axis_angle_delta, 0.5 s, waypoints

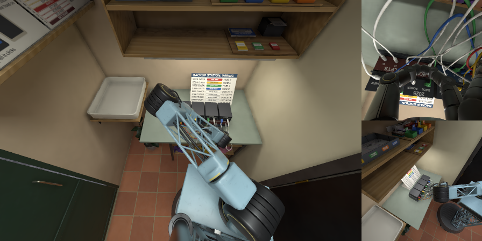R 585 118 78, 66 17 -73, -34 94 -9, 0, tips 0 -13 174, 30 126 155, 0 5 176, -30 124 158. Base. Camera 8 224 999, 53 16 -83, 28 -96 0

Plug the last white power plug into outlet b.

position: -0.5 -0.1 2.4; rotation: -0.31 0.90 -0.30 0.8; gripper: 2.2; thumb: 0.0 -1.1 0.2; index: 0.0 -0.2 0.2; middle: 0.0 1.7 0.2; ring: 0.0 0.4 -0.4
base: 0.0 0.0 0.0
